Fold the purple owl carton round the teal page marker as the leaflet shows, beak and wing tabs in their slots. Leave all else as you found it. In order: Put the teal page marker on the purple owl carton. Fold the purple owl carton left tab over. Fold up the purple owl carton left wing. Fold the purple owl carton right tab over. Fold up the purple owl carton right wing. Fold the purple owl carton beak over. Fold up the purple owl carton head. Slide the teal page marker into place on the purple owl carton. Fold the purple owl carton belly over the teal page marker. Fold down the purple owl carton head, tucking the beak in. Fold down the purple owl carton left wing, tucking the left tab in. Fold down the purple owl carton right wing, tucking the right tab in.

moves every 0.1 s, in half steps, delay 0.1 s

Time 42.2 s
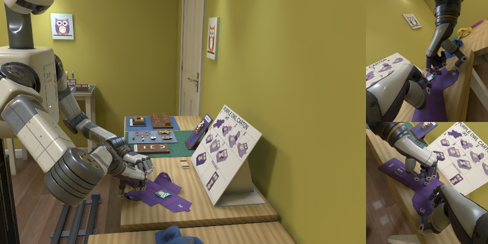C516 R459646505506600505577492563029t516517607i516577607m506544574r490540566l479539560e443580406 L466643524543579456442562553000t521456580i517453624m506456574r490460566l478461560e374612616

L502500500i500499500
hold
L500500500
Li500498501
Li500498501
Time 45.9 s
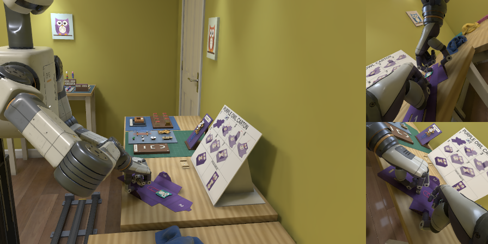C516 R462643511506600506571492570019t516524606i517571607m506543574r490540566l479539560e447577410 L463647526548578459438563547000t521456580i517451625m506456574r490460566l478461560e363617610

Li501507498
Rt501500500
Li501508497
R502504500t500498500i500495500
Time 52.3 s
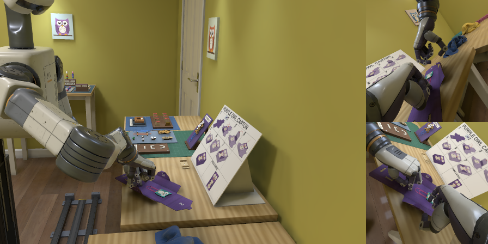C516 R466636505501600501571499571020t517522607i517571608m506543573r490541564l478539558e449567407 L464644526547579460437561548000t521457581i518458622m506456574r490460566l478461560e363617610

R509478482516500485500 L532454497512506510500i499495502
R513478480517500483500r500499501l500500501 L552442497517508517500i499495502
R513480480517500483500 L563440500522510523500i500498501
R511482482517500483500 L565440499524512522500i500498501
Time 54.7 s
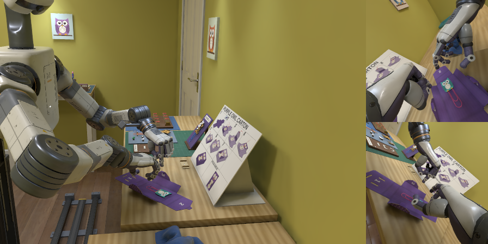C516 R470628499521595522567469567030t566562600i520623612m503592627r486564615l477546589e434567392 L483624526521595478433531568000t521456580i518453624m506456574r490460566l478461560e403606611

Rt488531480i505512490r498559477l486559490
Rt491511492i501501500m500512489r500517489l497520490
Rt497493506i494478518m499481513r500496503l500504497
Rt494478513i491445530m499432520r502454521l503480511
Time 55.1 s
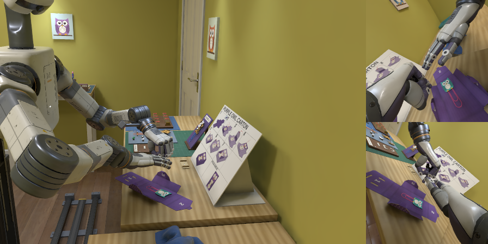C516 R470627499522595522567469567029t559602574i526641600m504652604r482643601l460616592e434567392 L483624526521595478433531568000t521456580i518453624m506456574r490460566l478461560e403606611

Rt483465513i492419523m501400489r506412502l511441506
Rt471457503i498427507m503418459r507411464l517426478
Rt471463494i500457497m502459452r505445447l513446460
Rt481476494i501485497m501490473r502484461l509480465
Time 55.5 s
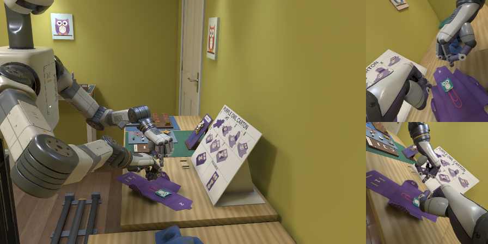C516 R470628499521595522567469567000t538563587i517556627m505548591r489546592l471546588e434567391 L483624526521595478433531568000t521456580i518453624m506456574r490460566l478461560e403606611

Rt489487497i500496499
Rt496497498r500499496l501500494
Rt497498499i500498500m500500499l500500495 Lt500499502i499496501
Rt499499498i500499500 Lt500500515i498482504
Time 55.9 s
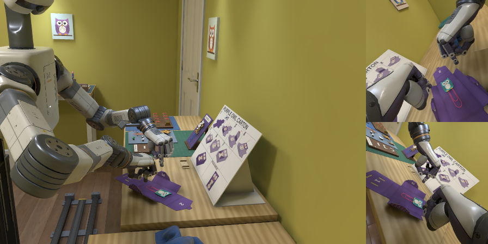C516 R470628499522595522567469567000t522545582i517549625m506544575r490540567l477539562e434567391 L483624526521595478433531568000t521456580i518453624m506456574r490460566l478461560e403606611

Rt499499499 Lt497517537i497466504
Lt494545541i497454501l501500499
Lt495552528i499459497
hold
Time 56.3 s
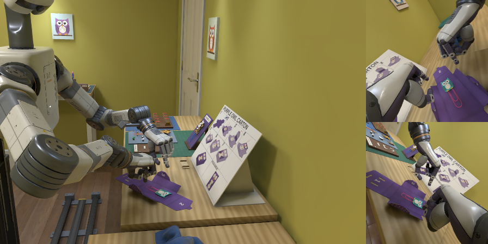C516 R470628499521595522567469567000t521544580i517548625m506544574r490540566l477539559e434567391 L483624526521595478433531568030t517482622i514416629m506456574r490460566l478461560e403606611

Lt499520498i501485496
hold
hold
hold
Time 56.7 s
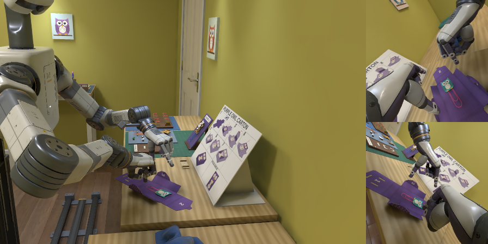C516 R470628499522595522567469567000t521544580i517548625m506544574r490540566l477539559e434567391 L483624526521595478433531568070t515511623i515396624m506456574r490460566l478461559e403606611

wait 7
R511506496501504496500 L511508484503498504500t500485501i499511501
R525512492505508493500 L525516467507498507500t500483499i499512501
R538518487509514490500e490518500 L540526447512498512500t500485497i500512500
R546524482510518488500e488524502 L552532434515496516500t500490491i500511490
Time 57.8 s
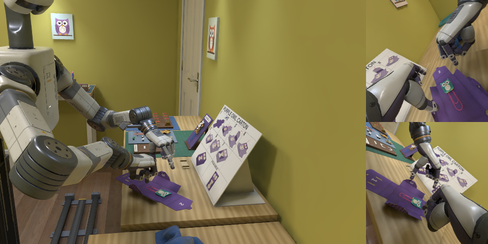C516 R472628498524595522568468566000t521544580i517548625m506544574r490540566l477539559e434569391 L484625524520596479432529567060t515505624i515402625m506456574r490460566l478461559e406606608

R554528481511520484500 L558538423517496517500t501488484i501512484
R557532478511522482500 L561540419519494519500t501489486i501511484
R559532478513522482500 L561540419519494519500t501488491i502510491
R559532480513522482500 L561542419519496519500t500499499i500500501
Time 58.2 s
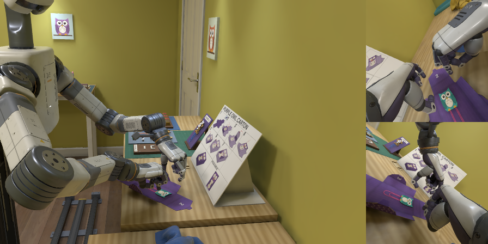C516 R483634494537589525572455553000t521544580i517548625m506544574r490540566l477539559e431575392 L496633508507599492427511568031t516485609i516421611m506456574r490460566l478461559e421604589

R554528483511518484500 L554542426517496515500t500497499i500503498m500500498r500500498l501500499e564446396
R544524486508516487500 L546540437514496512500t500497500i500504499m501500500r500500499l501500500e556438413
R527524491505512491500 L530536464507496507500t500496499i500502498m500500501r500500501e538452449
R513526496503506495500 L514534486t500501500i500501500m500500501r500500501l500500501e519474479
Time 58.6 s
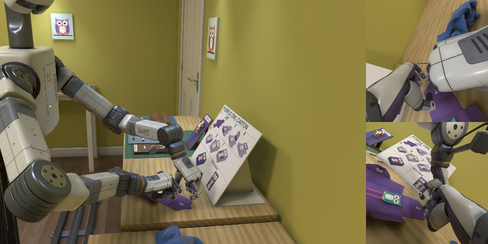C516 R495639491550583526573444539000t521544580i517548625m506544574r490540566l477539559e428583395 L506642493495600504425493566024t516480607i516426608m506456573r490460565l479461559e434594567

R504516499502502498500 L504522499500500500500t500499499i500503499m500500499r500500499l500500499e506492499
R500506500 L500510502i500503500m500500499r500499500l500500501e502498502
Lt500499499i500502499r500500499l501500500
Li500500501m500500501r500500501l500500501
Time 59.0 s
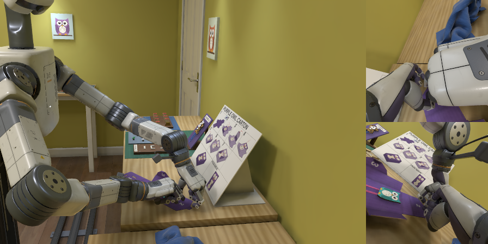C516 R497643490553581526573441536000t521544580i517548625m506544574r490540566l477539559e427586396 L508646492493600506425491566020t516478606i517429607m506456574r490460565l479461559e437590564

Lt501500500
R500504502 L500504500
R500512502 L498514500
R500518500 L498520500i500500499e502498500
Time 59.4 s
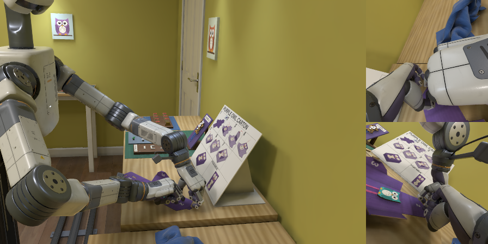C516 R497643490553581526573441536000t521544580i517548625m506544574r490540566l477539559e427586397 L508647492494600506425491566020t517478606i517429608m506456574r490460566l478461560e437590564

R498520498 L498518500e507492503
R496520499 L500510502e507490505
R495518497 L498504502e505494505
R495514497 L497504505e506494509
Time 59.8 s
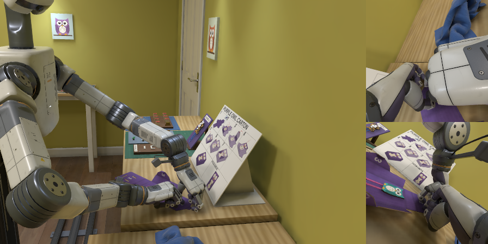C516 R497647490553581526572441536000t521544580i517549625m506544574r490540566l477539559e427588398 L508650492494600506425492566020t517478606i517429607m506456574r490460566l478461560e437589565

R497514496498500500500 L495504505i500500501e504494513
L495502507e505494515
L495502507e505492515
L497502505i500501501e506490511
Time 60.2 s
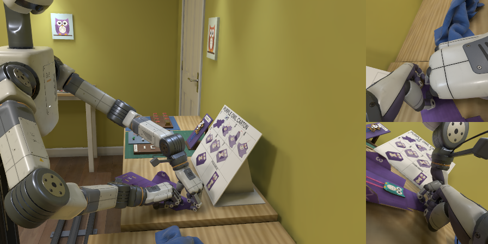C516 R496647490553580526572440536000t521544580i517551626m506544574r490540566l477539559e426588397 L507650493494600505425492566020t517478606i517428608m506456574r490460566l478461560e438588567

Ri500496499 L497502505e506490509
L499500504i500503500e508490509
Ri501494498 L499498504i500504499e508488509
Ri501493498 L499498504i501505499e508488509
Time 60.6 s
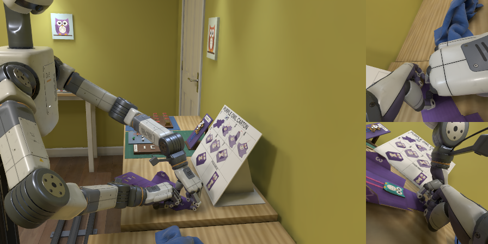C516 R496647490554580526572440536000t521544580i517551625m506544574r490540566l477539559e426589397 L506649493494600505425492566021t517478606i516426609m506456574r490460566l478461560e440586569

L497496505i501506498e508488509
Ri501494498 L497496505e506490509
Ri501494498 L495496505i501507498
Ri501494498 L493498505i501507498
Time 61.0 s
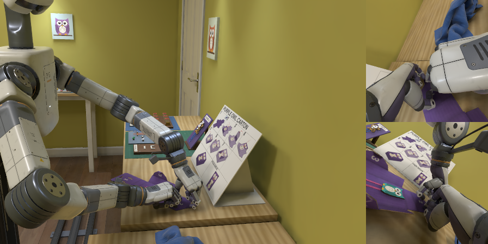C516 R496647490553580526572440536000t521544580i517549625m506544574r490540566l477539559e426589397 L506648494494600506425492566021t517478606i516427608m506456574r490460566l478461560e441583571

Ri501494498 L491500506i501507498
Ri501494498 L491504508
L489504508502500502500
Ri501493498 L491504508
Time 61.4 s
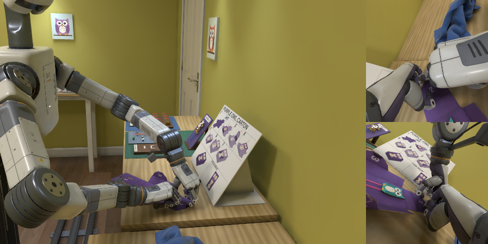C516 R496647490554580526572440536000t521544580i517549625m506544574r490540566l477539559e426588398 L504647495494600505425492566018t517478606i517433606m506456574r490460566l478461560e441583574

L493504505i500499500
L495508505i500498501
L497510505
Ri501492497 L499510504i499497501
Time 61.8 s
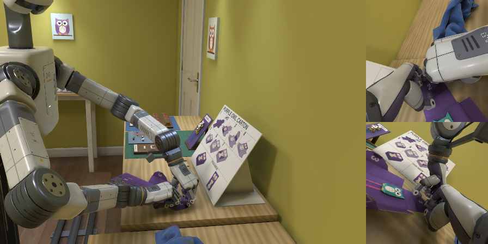C516 R496647490554580526572440536000t521544580i517549625m506544574r490540566l477539559e426588398 L502648496494600506425491565018t517478606i518433606m506456574r490460566l478461560e440584576

L500506502i499497501
R502508498 L500496500i499497501
R506498499e510492500 L502484500i499497501
R508488501 L502476500
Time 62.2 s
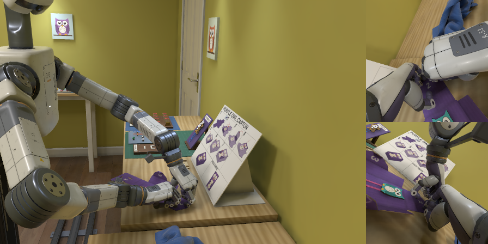C516 R496647490553580526572441536000t521544580i517548625m506544574r490540566l477539559e426588398 L502648497493600506425491565019t517478606i517430608m506456574r490460566l478461560e440584576

R504478501 L502476500i500499500
R500464500i500499500 L504480501i500501500
R500442500i499503501 L511486506
R482440511i499503501 L518492513
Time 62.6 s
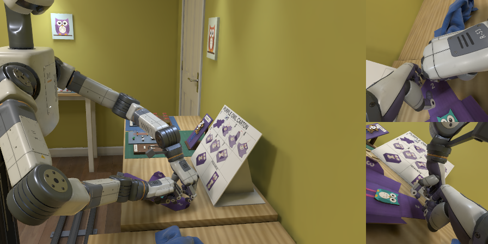C516 R497641490553581526572441536000t521544580i518544623m506544574r490540566l477539559e428586396 L502644497493600506425491565020t517478606i517429608m506456574r490460566l478461560e441582578

R450448531e504490497 L523498516
R421470550e502514512 L524500510
R407486562i500502501e500536526 L518500497
R409498574502500498500e503554544 L508500485
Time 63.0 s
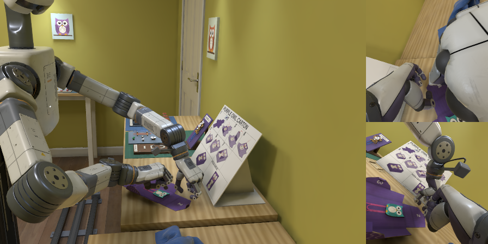C516 R486632497553581526572441536000t521544580i518545624m506544574r490540566l477539559e429584396 L507643499493600506425491565019t517478606i517429608m506456574r490460566l478461560e441581577

R424500588e511566565 L498500478
R440502599i500502500e516570582 L492504477
R451502608500498500500e519568598 L490506477
R462516600e512560593 L491508485
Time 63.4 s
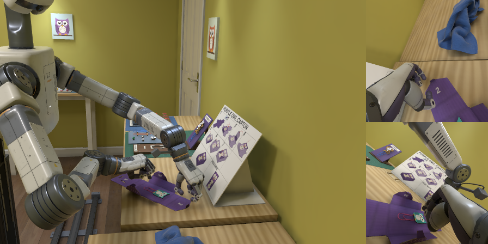C516 R471632516554580526572440536000t521544580i518547624m506544574r490540566l477539559e430596408 L507643495493600506425491565019t517478606i517429608m506456574r490460566l478461560e442581573

R471540578e499550577 L497512492
R482554548 L499514496
R493552519i499500501 L500512498
R498538502 L500508498
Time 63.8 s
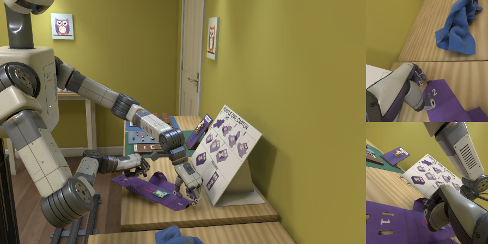C516 R466639530554580526571440536000t521544580i518548624m506544574r490540566l477539559e431607424 L506646494493600506425491565019t517478606i517429608m506456574r490460566l478461560e442582572

R500520498i500499500
hold
hold
hold
hold
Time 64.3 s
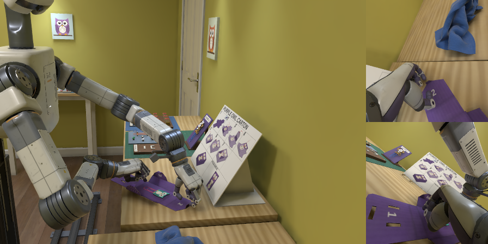C516 R466643530554580527571440536000t521544580i517548624m506544574r490540566l477539559e429608425 L506646493493600506425491565019t517478606i517429608m506456574r490460566l478461560e441582571

hold
R500498500
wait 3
R488502492500494500500 L496504501498494500500
R479506485500490500500 L494508501498490500500
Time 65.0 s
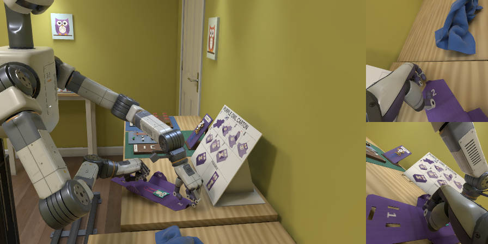C516 R466643530554580527571440536000t521544580i517548624m506544574r490540566l477539559e429608425 L506646493493600506425491565019t517478606i517429608m506456574r490460566l478461560e441582571

R482510487 L494512501
R493512495 L496514499
R498516498e500500500 L500514500
R498518498 L500512500
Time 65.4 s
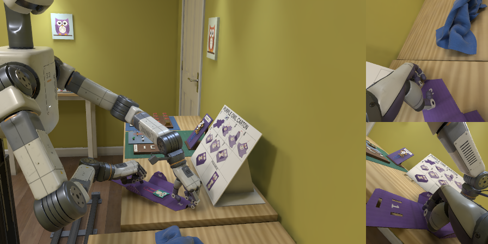C516 R463645527552580529570440539000t521544580i517548624m506544574r490540566l477539559e428607421 L505648493493600505422491562019t517478606i517429608m506456574r490460566l478461560e440584572

R496518499 L498508502
R493518497i500498500 L496506503
R495514497500498500500i500498500 L493506505
Ri500498499 L493506507
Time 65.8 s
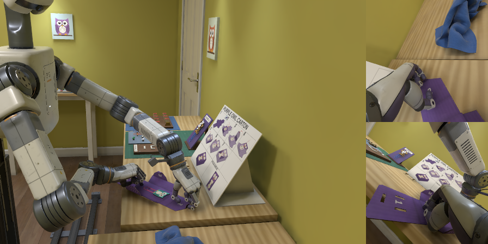C516 R462647527553580530569439539000t521544580i517551625m506544574r490540566l477539559e427608421 L504650494493600505422492562019t517478606i517429608m506456574r490460566l478461560e440585572

R502512500i501495499 L493504507
Ri501494498 L495504507
Ri501491497 L497500505
L497496505
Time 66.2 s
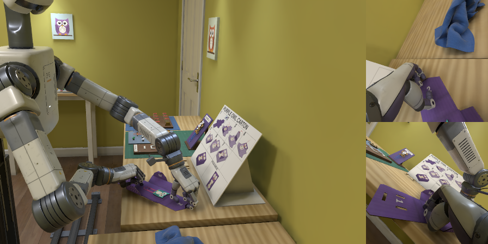C516 R462647527553579530569439539000t521544580i517552626m506544574r490540566l477539559e427608421 L503650494493600505422492562020t517478606i517428608m506456574r490460566l478461560e440585573

L497488505
L497482507i501503499
Ri501494498 L495476507i501505498e507484515
L493472509
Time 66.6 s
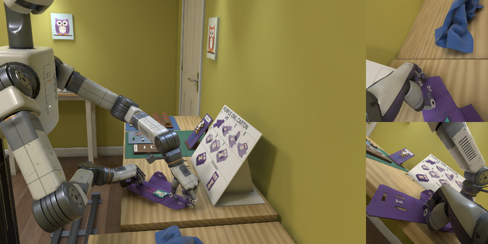C516 R462647527553579531569439539000t521544580i517551625m506544574r490540566l477539559e427608421 L503647495493600505422492562021t517478606i516425609m506456574r490460566l478461560e440584575

L490470512i501507498
L484472515i501507498
Ri501493498 L481472517
L477476522i501506498
